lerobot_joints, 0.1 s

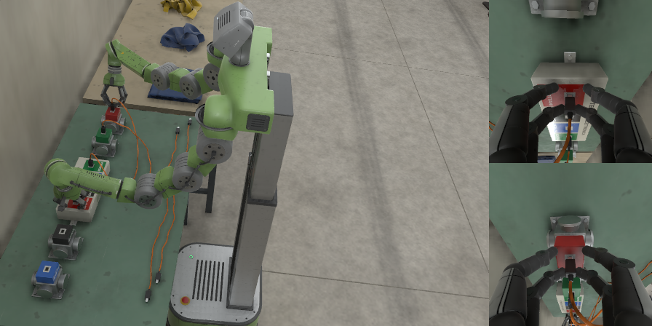R joints 35 48 14 33 148 133 -80, 574 -460 127, 2 33 -94, -100 2 -1, 36, tips 18 -26 146, 18 26 147, -18 14 144, -18 -14 144. L joints 1 27 10 69 150 133 -46, 595 126 86, 2 -32 -95, 100 -2 2, 36, tips 18 26 146, 18 -26 146, -18 -14 143, -18 14 144. Torso joints 746. Base. Camera 73 1337 1502, -6 -73 -68, -99 -3 12
{"right_j1.pos": 35.1, "right_j2.pos": 48.3, "right_j3.pos": 14.2, "right_j4.pos": 32.5, "right_j5.pos": 148.0, "right_j6.pos": 132.6, "right_j7.pos": -80.1, "right_grip.pos": 29, "right_thumb_x.pos": 18.4, "right_thumb_y.pos": -26.3, "right_thumb_z.pos": 146.2, "right_index_x.pos": 18.4, "right_index_y.pos": 25.7, "right_index_z.pos": 146.6, "right_middle_x.pos": -18.4, "right_middle_y.pos": 13.8, "right_middle_z.pos": 143.9, "right_ring_x.pos": -18.4, "right_ring_y.pos": -14.3, "right_ring_z.pos": 143.8, "left_j1.pos": 1.1, "left_j2.pos": 27.1, "left_j3.pos": 10.3, "left_j4.pos": 69.3, "left_j5.pos": 150.4, "left_j6.pos": 133.2, "left_j7.pos": -46.1, "left_grip.pos": 29, "left_thumb_x.pos": 18.4, "left_thumb_y.pos": 25.9, "left_thumb_z.pos": 146.4, "left_index_x.pos": 18.4, "left_index_y.pos": -26.1, "left_index_z.pos": 146.5, "left_middle_x.pos": -18.4, "left_middle_y.pos": -14.3, "left_middle_z.pos": 143.4, "left_ring_x.pos": -18.4, "left_ring_y.pos": 13.8, "left_ring_z.pos": 144.0, "t1.pos": 746.4, "forward.pos": 0.0, "left.pos": 0.0, "turn_left.pos": 0.0}

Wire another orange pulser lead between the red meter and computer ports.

{"right_j1.pos": 34.9, "right_j2.pos": 49.2, "right_j3.pos": 12.5, "right_j4.pos": 32.0, "right_j5.pos": 149.0, "right_j6.pos": 130.8, "right_j7.pos": -79.0, "right_grip.pos": 28, "right_thumb_x.pos": 18.4, "right_thumb_y.pos": -26.4, "right_thumb_z.pos": 146.2, "right_index_x.pos": 18.4, "right_index_y.pos": 25.8, "right_index_z.pos": 146.5, "right_middle_x.pos": -18.4, "right_middle_y.pos": -4.3, "right_middle_z.pos": 136.3, "right_ring_x.pos": -18.4, "right_ring_y.pos": 4.2, "right_ring_z.pos": 135.5, "left_j1.pos": 0.9, "left_j2.pos": 27.6, "left_j3.pos": 9.5, "left_j4.pos": 68.5, "left_j5.pos": 151.2, "left_j6.pos": 131.7, "left_j7.pos": -45.2, "left_grip.pos": 29, "left_thumb_x.pos": 18.4, "left_thumb_y.pos": 25.9, "left_thumb_z.pos": 146.4, "left_index_x.pos": 18.4, "left_index_y.pos": -26.2, "left_index_z.pos": 146.4, "left_middle_x.pos": -18.4, "left_middle_y.pos": 3.9, "left_middle_z.pos": 135.1, "left_ring_x.pos": -18.4, "left_ring_y.pos": -4.7, "left_ring_z.pos": 135.5, "t1.pos": 745.8, "forward.pos": -0.1, "left.pos": 0.0, "turn_left.pos": 0.0}
